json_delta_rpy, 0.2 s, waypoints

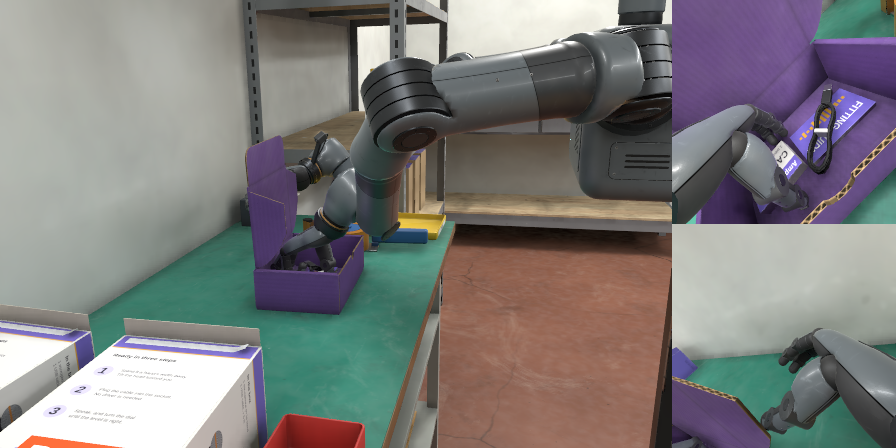R 744 -134 887, -6 86 -50, 100 7 1, 65, tips 17 3 124, 27 85 125, 6 85 125, -13 41 67. L 591 50 778, 1 -1 -100, -99 13 -1, 77, tips 17 0 124, 28 -95 125, 6 -93 124, -13 -41 66. Base. Camera 209 1071 1199, 29 -92 -27, -96 -29 -3

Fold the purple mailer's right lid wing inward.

{"right": {"position": {"x": 1.1, "y": -0.2, "z": -2.3}, "rotation": {"roll": 0.0, "pitch": 0.1, "yaw": -0.1}, "grip": 0.61, "thumb": {"thumb_x": 0.0, "thumb_y": 2.7, "thumb_z": -0.4}, "index": {"index_x": 0.0, "index_y": -2.0, "index_z": -0.5}, "middle": {"middle_x": 0.0, "middle_y": -1.6, "middle_z": -0.5}, "ring": {"ring_x": 0.1, "ring_y": 0.1, "ring_z": 0.3}}, "left": {"position": {"x": -0.7, "y": 0.6, "z": -10.0}, "rotation": {"roll": 0.0, "pitch": 0.6, "yaw": 0.0}, "grip": 0.83, "thumb": {"thumb_x": 0.2, "thumb_y": 1.3, "thumb_z": -0.1}, "index": {"index_x": -0.1, "index_y": 0.0, "index_z": -0.4}, "middle": {"middle_x": 0.0, "middle_y": -2.3, "middle_z": 0.7}, "ring": {"ring_x": 0.0, "ring_y": -0.1, "ring_z": 0.4}}}
